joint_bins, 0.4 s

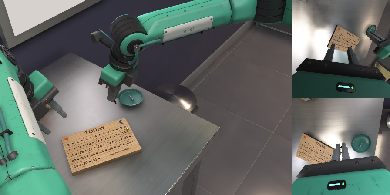R joints 85 16 -90 71 -104 76 -127, 744 -35 71, 26 6 -96, 7 -100 -4, 6. L joints 85 25 -79 55 104 -89 15, 758 161 139, -9 -39 -92, -24 -89 40, 40. Torso joints 618. Camera 314 474 669, 39 -62 -68, -85 -53 0

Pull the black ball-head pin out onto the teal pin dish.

126 130 129 107 146 150 139 1 129 131 129 130 128 126 128 93 128
